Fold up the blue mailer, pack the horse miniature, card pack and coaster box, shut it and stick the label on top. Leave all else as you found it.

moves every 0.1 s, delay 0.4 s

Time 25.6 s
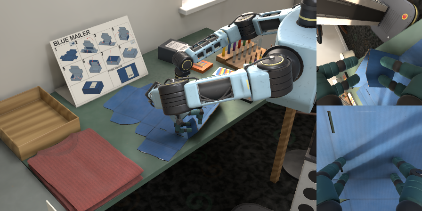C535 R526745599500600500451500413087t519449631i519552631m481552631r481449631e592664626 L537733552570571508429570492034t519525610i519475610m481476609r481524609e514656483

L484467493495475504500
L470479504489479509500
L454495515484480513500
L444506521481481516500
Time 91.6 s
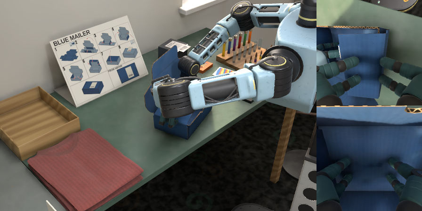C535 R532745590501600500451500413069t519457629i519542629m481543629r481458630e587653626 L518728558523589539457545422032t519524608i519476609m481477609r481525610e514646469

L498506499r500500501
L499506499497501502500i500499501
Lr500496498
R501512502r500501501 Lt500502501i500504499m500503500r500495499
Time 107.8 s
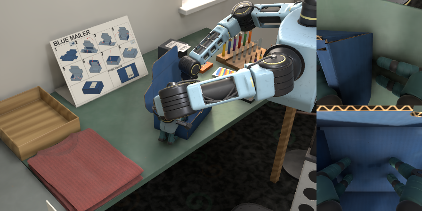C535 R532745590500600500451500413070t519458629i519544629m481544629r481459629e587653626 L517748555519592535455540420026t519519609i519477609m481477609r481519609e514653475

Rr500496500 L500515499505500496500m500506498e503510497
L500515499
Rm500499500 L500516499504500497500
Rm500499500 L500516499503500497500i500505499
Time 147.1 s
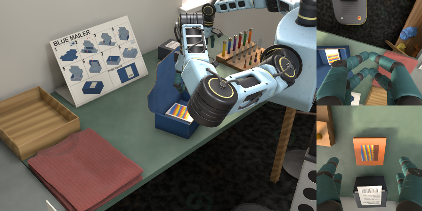C535 R556722690491599508438500422112t519434631i519565631m481565631r481434631e625644652 L524666510500600500449500414000t519506630i519493631m481493630r481506630e533624435

R499533499
R500528499
R501525499
R501518499
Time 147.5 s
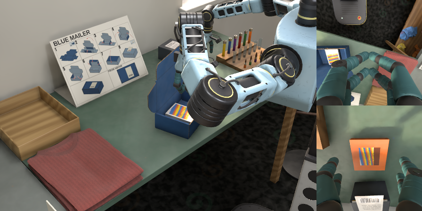C535 R555731690491599507438500422112t519434631i519565631m481565631r481434631e621649650 L524666510500600500449500414000t519506630i519493631m481493630r481506630e533624435

hold
hold
Rt500506500i500495500m500495500r500506500
Rt500512500i500489500m500489500r500512500
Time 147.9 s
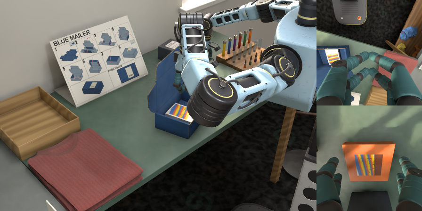C535 R554741690491599507438500422112t519434631i519565631m481565631r481434631e617654647 L524666510500600500449500414000t519506630i519493631m481493630r481506630e533624435

Rt500511500m500489500
Rt500511499i500490499m500490499r500510499
Rt500499499i500490499m500490499r500510499
Rt500499500i500501500m500501500r500502500
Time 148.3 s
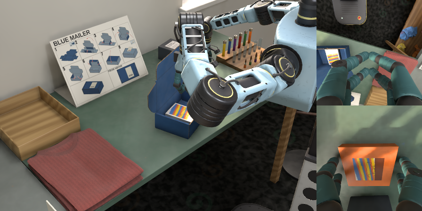C535 R554744690491599508438500422109t519438631i519563632m481563632r481437632e616656646 L524666510500600500449500414000t519506630i519493631m481493630r481506630e533624435

Rt500507502i500491502m500491502r500509502
Rt500516501i500481502m500481502r500520502
Rt500520501i500471501m500471501r500528501
hold
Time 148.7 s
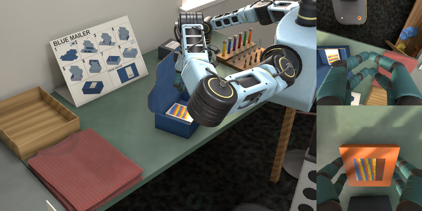C535 R554744690491599508438500422092t519446631i519554631m481554631r481446631e616656646 L524666510500600500449500414000t519506630i519493631m481493630r481506630e533624435

Ri500472500m500471500
Rm500472500r500526500
hold
hold
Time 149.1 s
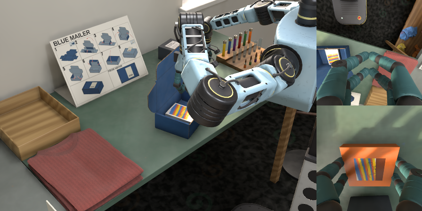C535 R554744690491599508438500422088t519449631i519553632m481552632r481449632e616656646 L524666510500600500449500414000t519506630i519493631m481493630r481506630e533624435

hold
hold
hold
R501498498
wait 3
R501499499
hold
R501495499
R501474499e507484508
R501449499e517470513
R502431495e523462516
R504428487499499500500e527464514
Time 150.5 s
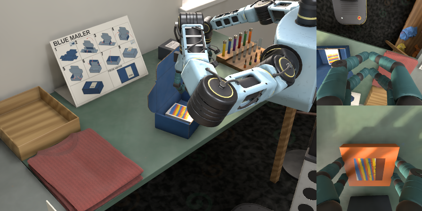C535 R554744690491599508438500422088t519449631i519553632m481552632r481449632e617656647 L524666510500600500449500414000t519506630i519493631m481493630r481506630e533624435

R507441469e533469511
R510459450499498500500
R513475432499497500500
R515485422499497500500
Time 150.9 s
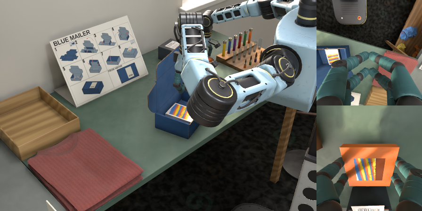C535 R554733690490599508438501422088t519449631i519553632m481552632r481449632e621649650 L524666510500600500449500414000t519506630i519493631m481493630r481506630e533625435

R515489416499497500500
R515492414499497500500
R510493413499496499500e504497500
R504495414499496499500e491496500
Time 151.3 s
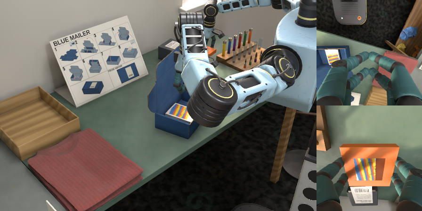C535 R556718678490599508439500421088t519449631i519553632m481552632r481449632e632640653 L524666510500600500449500414000t519506630i519493631m481493630r481506630e533625435

R496497413
R490499414499497500500
R486499414499497500500
R482500415499496500500
